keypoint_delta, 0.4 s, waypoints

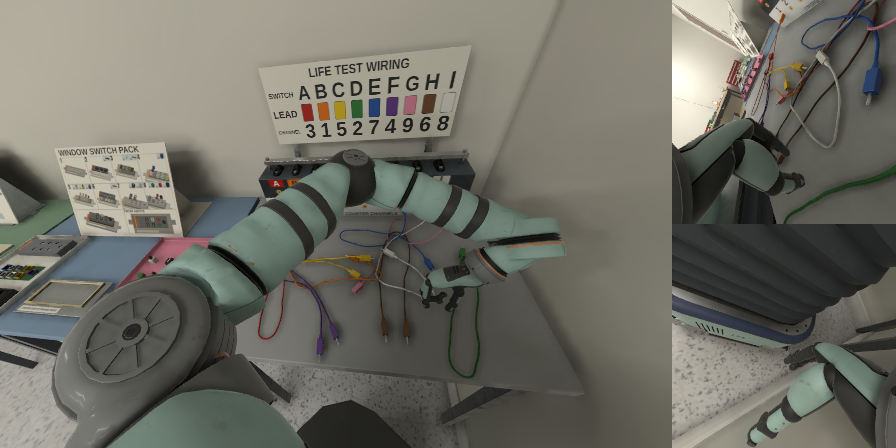R 218 965 -293, 19 88 -44, -23 47 85, 81, tips 13 -10 103, 18 89 104, 3 90 105. L 163 455 219, -5 97 -25, 98 0 -20, 17, tips 12 -19 105, 13 -60 106, 5 -37 63. Base. Head 41 37. Camera 1347, -7 68 73, 99 10 0

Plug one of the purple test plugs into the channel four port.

R500500500500500500500500500t500500500i500500500m500500500 L499443500505499498496499500t500501500i500499500m500500500 B500500500
